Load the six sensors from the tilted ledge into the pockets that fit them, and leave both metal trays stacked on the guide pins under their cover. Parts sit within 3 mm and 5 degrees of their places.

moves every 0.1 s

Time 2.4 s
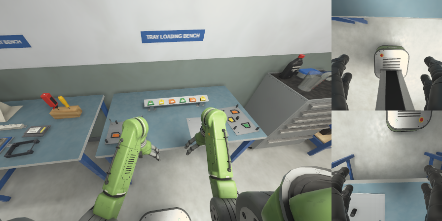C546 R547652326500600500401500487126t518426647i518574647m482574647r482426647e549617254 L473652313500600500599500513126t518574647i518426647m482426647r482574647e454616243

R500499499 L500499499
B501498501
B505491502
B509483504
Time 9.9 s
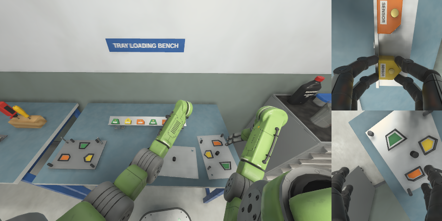C546 R604652328500600500411500546126t518426647i518574647m482574647r482426647e564615268 L522664381500592539500461592025t519520646i518479646m482479646r482521646e484616289

L499492499r500477491
L498485498
L491480495500497499500
L480479491499494498500
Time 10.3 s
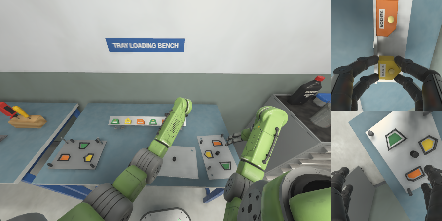C546 R604652328500600500411500546126t518426647i518574647m482574647r482426647e563615268 L520658379500592539497461592024t519520646i518479646m482479646r482521646e483615289

L465483486497491496500
L452490482496489495500
L445496479496486495500
L443499478495484495500
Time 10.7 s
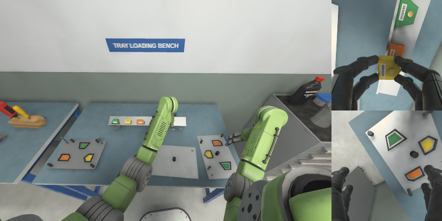C546 R604652328500600500411500546126t518426647i518574647m482574647r482426647e564615268 L500654371501594535478466592024t519520646i518479646m482479646r482521646e473621284

L443501478494484495500
L444502478494483495500
L444504478495482495500
L443505478494482496500
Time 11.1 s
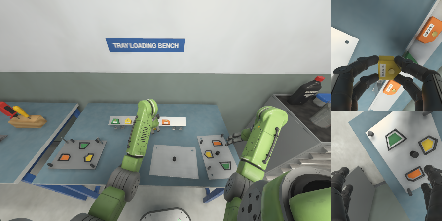C546 R604652328500600500411500546126t518426647i518574647m482574647r482426647e564615268 L477655362501596529454475585024t519520646i518479646m482479646r482521646e462627277

L443505478494482496500
L442505478494481496500
L443506478494480496500
L443506478494480496500
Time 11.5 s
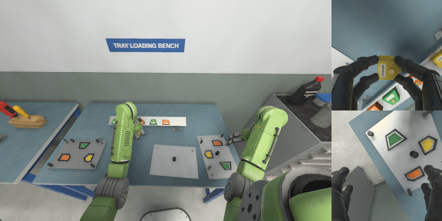C546 R605652328500600500411500546126t518426647i518574647m482574647r482426647e564615268 L457657354500598522434484573024t519520646i518479646m482479646r482521646e453630270

L443507478494481497500
L442508478494481497500
L443508478494480498500
L444508477494480498500
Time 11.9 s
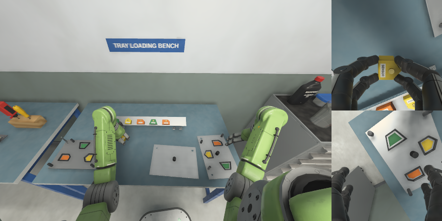C546 R605652328500600500411500546126t518426647i518574647m482574647r482426647e564615268 L430661343500599513413494549024t519520646i518479646m482479646r482521646e445630266

L444508478495481499500
L444509478495482499500
L444510478495482499500
L445510478495483499500
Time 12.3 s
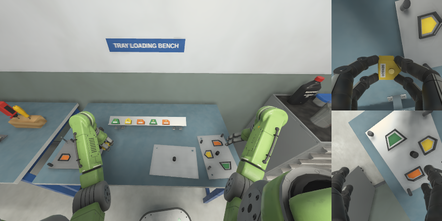C546 R605652328500600500411500546126t518426647i518574647m482574647r482426647e564615268 L410665335501600507404499528024t519520646i518479646m482479646r482521646e438630264

L448510479496485500500
L452510481496486501500
L459510484497488501500
L467509486498491501500
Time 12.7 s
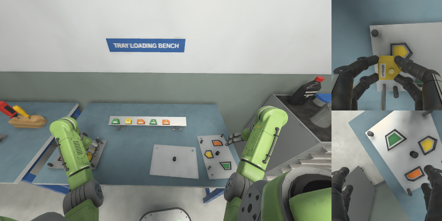C546 R605652328500600500411500546126t518426647i518574647m482574647r482426647e564615268 L388670326501600501400501506024t519520646i518479646m482479646r482521646e430630265

L476508489498494501500
L484507493499495501500
L492504496
hold
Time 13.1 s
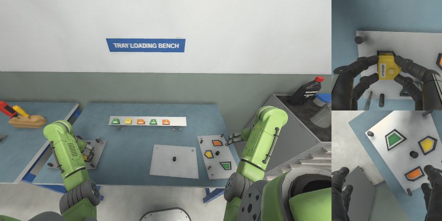C546 R605652328500600500411500546126t518426647i518574647m482574647r482426647e564615268 L382672324500600500400500500024t519520646i518479646m482479646r482521646e427630265

hold
hold
hold
hold
L501500499
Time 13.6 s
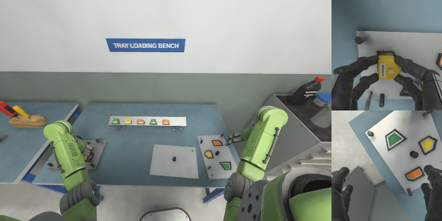C546 R605652328500600500411500546126t518426647i518574647m482574647r482426647e564615268 L382672324500600500400500500024t519520646i518479646m482479646r482521646e428630264

hold
hold
hold
L501504499499500499500
L501508499
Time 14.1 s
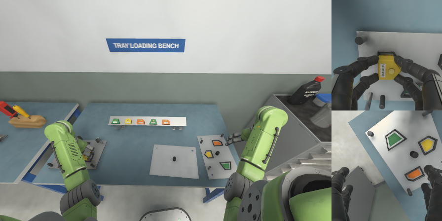C546 R605652328500600500411500546126t518426647i518574647m482574647r482426647e564615268 L382674323500600499400500500024t519520646i518479646m482479646r482521646e427631265

L500509500
L500508500
L500505499
L501504498t499489496i501517494m501517494r501483494
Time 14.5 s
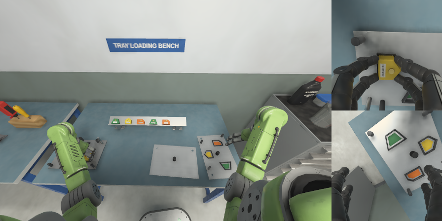C546 R605652328500600500411500546126t518426647i518574647m482574647r482426647e564615268 L382677324501600499400501500024t519520646i518479646m482479646r482521646e428632264

L500503499t500496499i500506499m500506499r500494499
L500502499t500501500i500499500m500499500r500501500
Lt500501500i500499500m500499500r500501500
Lt500502500i500499500m500498500r500502500
Lt500502500i500498500m500498500r500502500
Lt500506500i500494500m500495500r500505500
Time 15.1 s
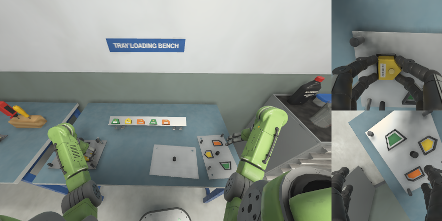C546 R605652328500600500411500546126t518426647i518574647m482574647r482426647e564615268 L382678324500600499400500500029t519522647i518477647m482477647r482524647e428632264

Lt500506500r500506500
Li500496500r500507500
Li500499500m500498500r500503500
L500495499t500504500i500496500m500495500r500504500
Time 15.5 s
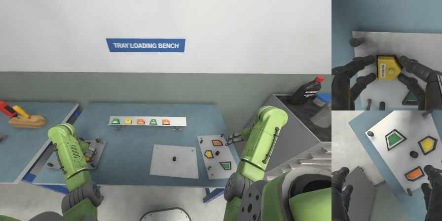C546 R605652328500600500411500546126t518426647i518574647m482574647r482426647e564615268 L382678324500600499400500500041t519528647i518472647m482472647r482529647e428632264

L500487499
L506481503501498500500
L517479509502493500500
L530480515503487500500
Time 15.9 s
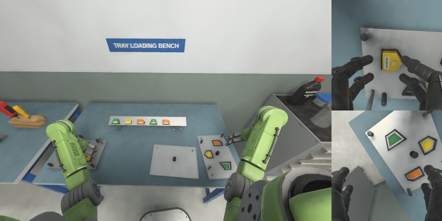C546 R605652328500600500411500546126t518426647i518574647m482574647r482426647e565615268 L385672326500600501400500496048t519532647i518468647m482468647r482532647e429631265

L541482522505482499500
L548485526506478498500
L551487527506475498500
L553487528506474497500
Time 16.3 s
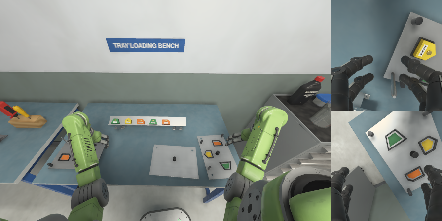C546 R605652328500600500411500546126t518426647i518574647m482574647r482426647e564615268 L404665337500600509406503465048t519532647i518468647m482468647r482532647e435632267

L553487528507473496500e517502507
L553488528508472494500
L553489528508472494500
L552490529508472493500
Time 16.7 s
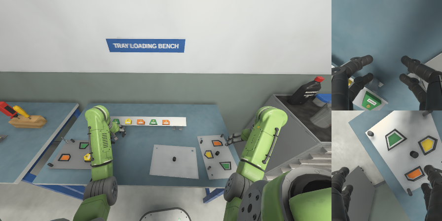C546 R605652328500600500411500546126t518426647i518574647m482574647r482426647e564616268 L427660350500598519428513432048t519532647i518468647m482468647r482532647e442634271

L553490529508472493500
L553491529508472492500
L553491530508473491500
L550492529507476491500
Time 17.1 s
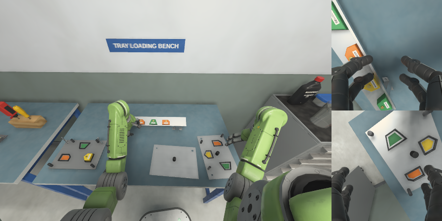C546 R605652328500600500411500546126t518426647i518574647m482574647r482426647e564616268 L446657361500596528458525413048t519532647i518468647m482468647r482532647e450635277

L547494527506479492500
L541496523506482493500
L534497520505486494500
L526500516504489495500
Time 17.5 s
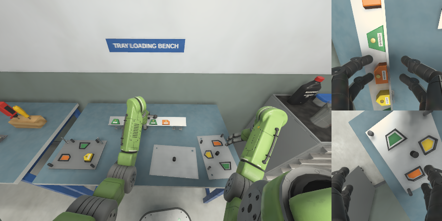C546 R605652328500600500411500546126t518426647i518574647m482574647r482426647e564616268 L465655373500593536489535407048t519532647i518468647m482468647r482532647e458632283

L517502512503492496500
L509503507502496498500
L503501503502499499500
hold
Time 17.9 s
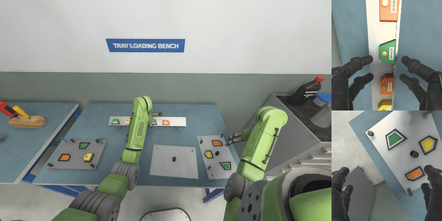C546 R604652328500600500411500546126t518426647i518574647m482574647r482426647e564616268 L473656378500592539500539408048t519532647i518468647m482468647r482532647e460631285

hold
hold
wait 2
L498500499
L497499499
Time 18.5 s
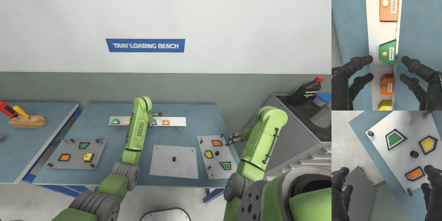C546 R605652328500600500411500546126t518426647i518574647m482574647r482426647e564616268 L473656378501592539499539408048t519532647i518468647m482468647r482532647e460631284

hold
L499499499
hold
L499501499t500497500i500503500m500503500r500497500
L499506501500499500500i500505499m500505499r500495499
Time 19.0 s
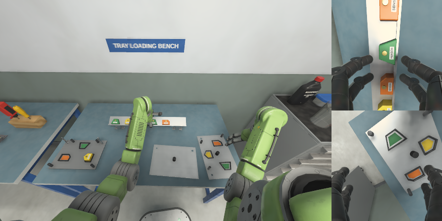C546 R605652328500600500411500546126t518426647i518574647m482574647r482426647e564616268 L472656378501592539499539408047t519532647i518468647m482468647r482532647e460631284

L499511503t500491498i500514497m500514497r500486497
L500512504t500498500i500503500m500503500r500497500
L500511504t500501500i500498501m500498501r500502501
L499509503
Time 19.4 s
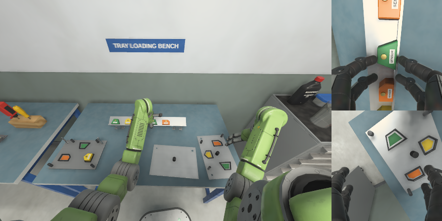C546 R605652328500600500411500546126t518426647i518574647m482574647r482426647e564616268 L472662380500592539500539408036t519527646i518475646m482475646r482526646e460631285

L499506502t500498501i500502501m500502501r500498501
L499503500t500496500i500505500m500505500r500495500
L499502499t500495500
L499501499t500499500i500502500m500502500r500499500
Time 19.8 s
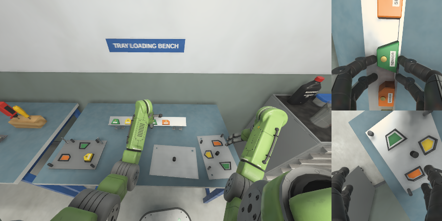C546 R605652328500600500411500546126t518426647i518574647m482574647r482426647e564616268 L472664381500592539500539408034t519525647i518475647m482476647r482524647e460632285

Lt500493498i500511497m500510497r500490497
Lt500486495i500521492m500519493r500481493
Lt500481493i500528489m500524490r500475490
L499499499t500483494i500526490m500517493r500483493
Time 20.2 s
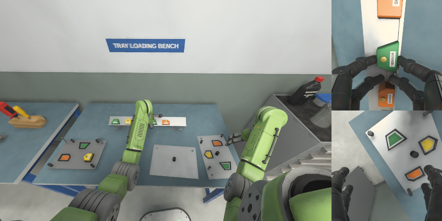C546 R605652328500600500411500546126t518426647i518574647m482574647r482426647e564616268 L472664381500592539500539408030t519523646i518477646m482493641r482507641e460632285

L499493499t500482494m500508497r500492497
L498486498500501500500t500485495i500522492m500504499r500497499
L495476497500506502500t499486496i500520493m500501500r500499500
L489470496499512505500t499488497i500517495m500499501r500501501
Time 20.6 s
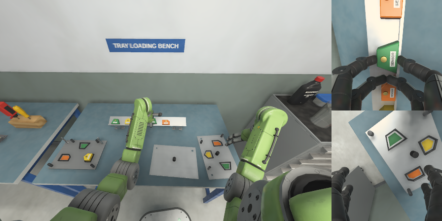C546 R605652328500600500411500546126t518426647i518574647m482574647r482426647e564616268 L472659381501592539496539408030t519524646i518477646m482494641r482506641e460630286

L476470492497519508500t500490498i500515496m500497502r500503502
L464474487496526511500t500491498i500513497m500496502r500504502
L455480484496531512500t500493498i500511497m500494502r500506502
L452485483495533512500t500494498i500508498m500493502r500507502
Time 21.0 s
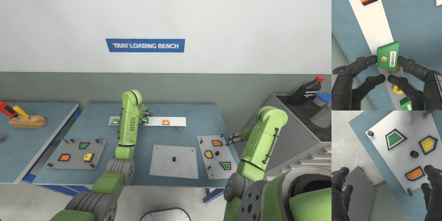C546 R604652328500600500411500546126t518426647i518574647m482574647r482426647e564616268 L458648376500594535459532414031t518524647i518477647m482490643r482510643e454628287

L452490483495533512500t500495498i500507498m500493502r500507502
L453494484495534511500t500496499i500506499m500494502r500506502
L454496484495534511500t500494498i500508498m500499500r500501500
L455497485495534510500t500490497i500513496m500505498r500495498
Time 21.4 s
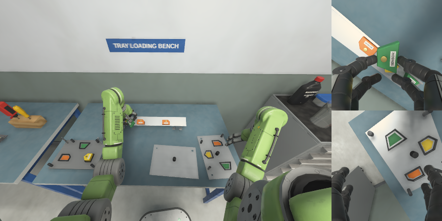C546 R605652328500600500411500546126t518426647i518574647m482574647r482426647e564616268 L439645369501596528419517444032t518525647i518476647m482483645r482517645e446625286

L456499485495534510500t500488497i500516495m500509497r500491497
L457501484495535509500i499517494m500508497r500492497
L457502484496535509500t500489497
L458503485496534508500t500491498i499514496m500499501r500501501
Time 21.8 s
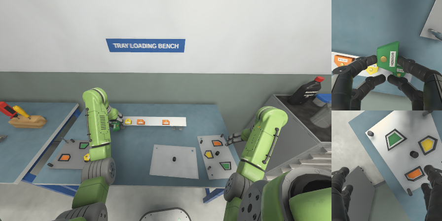C546 R605652328500600500411500546126t518426647i518574647m482574647r482426647e564616268 L421646362501598522401503490030t518524647i518477647m482492642r482509642e438622284

L458504485495534507500t500493498i499510497m500495502r500505502
L459506485495535507500t500495498i499508498m500493503r500507503
L459507485496535506500t500495498i499506498m500493502r500507502
L458509485496535506500t500496499i499505499m500494502r500506502
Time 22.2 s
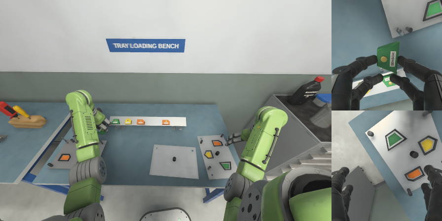C546 R605652328500600500411500546126t518426647i518574647m482574647r482426647e564616268 L406648357501599515406496534031t518524647i518477647m482487644r482514644e430617282

L458511485496535505500t500494498i499507498m500498500r500502500
L458513485496535505500t500491498i499513497m500504499r500496499
L458516485496535504500t500489497i499516495m500508497r500492497
L458519485496535503500t500489497i499517495m500509497r500491497
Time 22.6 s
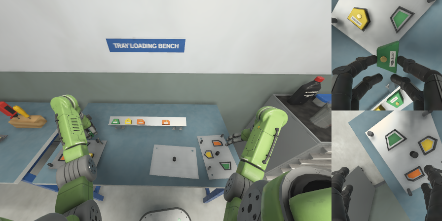C546 R605652328500600500411500546126t518426647i518574647m482574647r482426647e564616268 L388653351501600509436494577031t518524647i518477647m482485645r482515645e423614281

L462523486496533503500t500490497i499515495m500505498r500495498
L467526487497530503500t500492498i499512497m500499501r500501501
L475528490498526502500t500494498i499510497m500494502r500506502
L483527493498521501500t500495499i499508498m500493503r500507503
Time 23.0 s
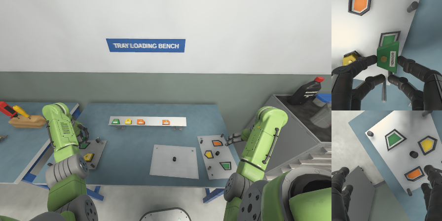C546 R605652328500600500411500546126t518426647i518574647m482574647r482426647e565616268 L372664345501600502478498597031t518524647i518477647m482490643r482510643e416613281

L491523496499516501500t500496499i498506499m500493502r500507502
L497517498499511501500i498505499
L500509499500505501500i498506499
Lt500495499i498508498m500500499r500500499
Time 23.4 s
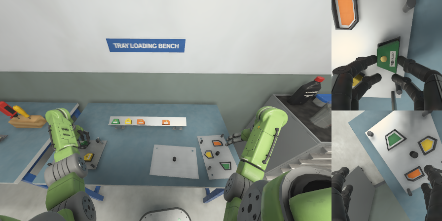C546 R605652328500600500411500546126t518426647i518574647m482574647r482426647e565616268 L368673343501600500499500600032t518524647i518476647m482483645r482517645e415614282

Lt500493498i498510497m500503499r500497499
Lt500492498i498512497m500504499r500496499
Lt500491497i498513496m500505499r500495499
Li498512496
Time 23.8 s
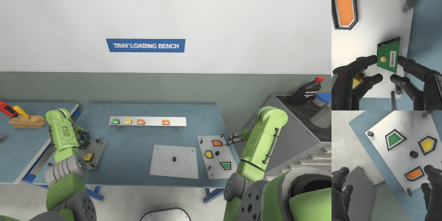C546 R605652328500600500411500546126t518426647i518574647m482574647r482426647e564616268 L369673344500600500499500600031t518524647i518477647m482486644r482514644e415614282

L501499499t500492498i498511497m500501500r500499500
L502499499t500494499i498509498m500498501r500502501
Lt500495499i498508498m500496501r500504501
Li498506498m500495501r500505501
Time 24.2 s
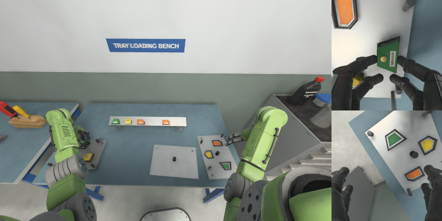C546 R605652328500600500411500546126t518426647i518574647m482574647r482426647e564616268 L369674343500600500499500600031t518524647i518477647m482486645r482514645e415614282

Lt500496499i498506499m500496501r500504501
Li499505499m500497501r500503501
L500501499500501500500t500495498i498507498m500500501r500500501
L500505500t500494498i498509497m500502499r500498499
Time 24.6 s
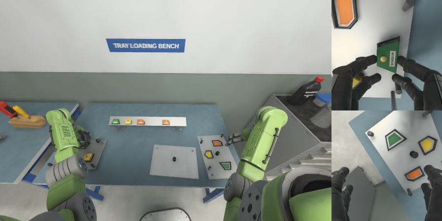C546 R605652328500600500411500546126t518426647i518574647m482574647r482426647e564616268 L369674344500600500499500600032t518524647i518476647m482482646r482518646e415614282

L500507500i498509497m500502499r500498499
L500507499i498509497m500502499r500498499
L500506499500500501500t500492498i498511497m500503499r500497499
L501505499t500491498i498513497m500504499r500496499
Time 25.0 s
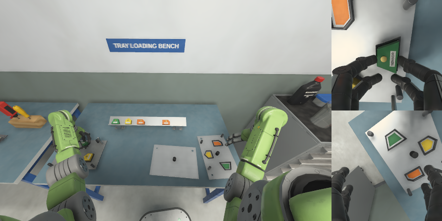C546 R605652328500600500411500546126t518426647i518574647m482574647r482426647e564616268 L369677344500600500500500600031t518524647i518477647m482485645r482515645e415615282

L501503499t500496499i499506499m500502500r500498500
L501503499t500501500i500499500m500498501r500502501
Lm500496501r500504501
Lt500502500i500498500m500495501r500505501
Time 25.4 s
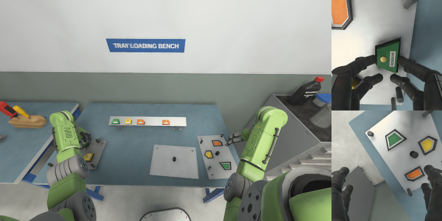C546 R605652328500600500411500546126t518426647i518574647m482574647r482426647e564616268 L369678344500600500500500600034t518525647i518475647m482485645r482515645e415616282

Lt500502500i500498500m500496500r500504500
Lt500503500i500497500m500496500r500504500
Lt500505500i500494500m500489501r500510501
Li500496500m500489501r500510501
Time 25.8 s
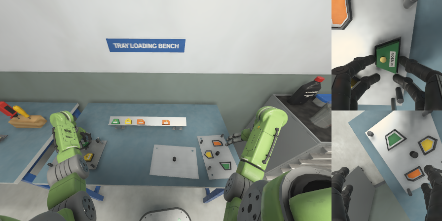C546 R605652328500600500411500546126t518426647i518574647m482574647r482426647e564616268 L369679344500600500500500600041t518529647i518472647m482479645r482521645e415616282

Lt500502500r500509501
hold
L500497499t500501499i500499499m500497500r500504500
L500490499
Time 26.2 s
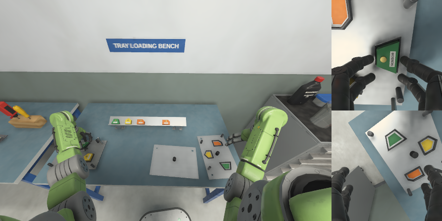C546 R605652328500600500411500546126t518426647i518574647m482574647r482426647e564616268 L369678344500600500500500600045t518531647i518469647m482471646r482530646e415616282

L504483499t500501500
L514479501501500500500m500499500
L527480503502500500500
L540480506503500499500
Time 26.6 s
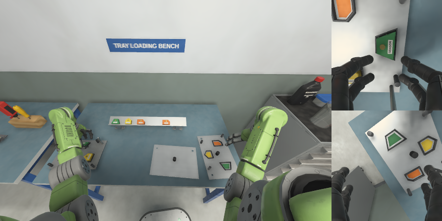C546 R605652328500600500411500546126t518426647i518574647m482574647r482426647e565616268 L374671345499600502500498600047t518532647i518469646m482469646r482531646e419616280

L549482507503500499500
L554483508504500500500
L557484509504500499500
L558485510504500499500
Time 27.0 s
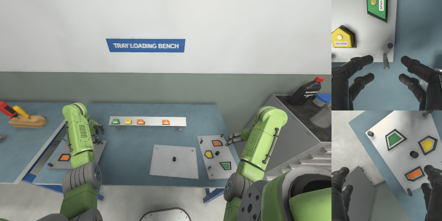C546 R605652328500600500411500546126t518426647i518574647m482574647r482426647e564616268 L396663349499600508500492600047t518532647i518469646m482469646r482531646e430619277

L558486510505501499500
L557487509505501499500
L557487510505500499500
L557488510505500499500
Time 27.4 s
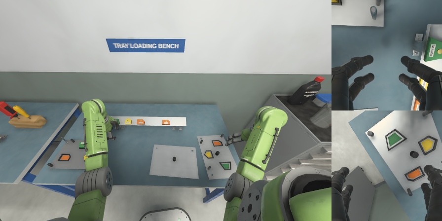C546 R605652328500600500411500546126t518426647i518574647m482574647r482426647e564616268 L420658354499599515500485599047t518532647i518469646m482469646r482531646e440622275

L557489510505500499500
L557489510505500499500
L557490510506501499500
L557491511506501499500
